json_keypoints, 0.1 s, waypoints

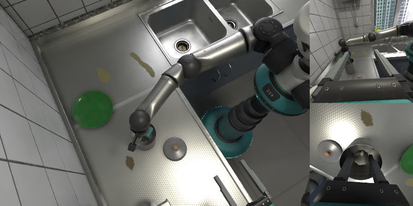R 556 -124 901, 0 1 -100, 56 -83 -1, 45. L 399 149 1169, 1 -100 -7, -100 -1 -1, 80. Camera 612 78 1831, -17 -31 -93, -88 48 0
{"right": {"points": [556.5, -125.3, 1021.4, 537.9, -97.6, 901.7, 574.5, -151.3, 901.2]}, "left": {"points": [398.4, 268.3, 1177.1, 349.2, 148.3, 1168.3, 449.2, 148.9, 1169.1]}}

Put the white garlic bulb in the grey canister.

{"right": {"points": [556.0, -125.2, 968.3, 540.6, -101.3, 848.5, 571.6, -147.0, 848.1]}, "left": {"points": [398.4, 268.4, 1177.0, 349.2, 148.4, 1168.3, 449.2, 149.0, 1169.0]}}
